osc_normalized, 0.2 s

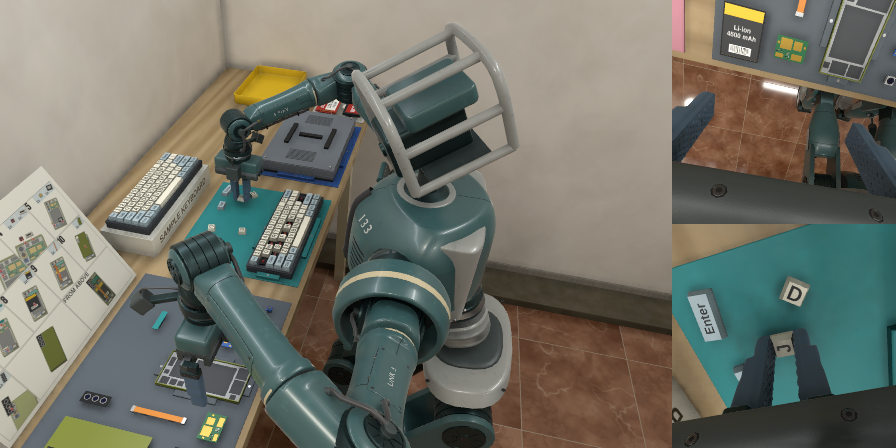R 491 -281 23, 0 0 -100, -100 5 0, 18. L 289 344 205, 0 0 -100, 0 -100 0, 110. Base. Camera 35 795 887, 14 -76 -64, -97 -22 4

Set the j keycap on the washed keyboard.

[-0.161, 0.074, 0.115, 0.001, -0.006, 0.013, 0.75, 0.000, 0.000, 0.000, 0.000, 0.000, 0.000, -1.00, 0.000, 0.000, 0.000]
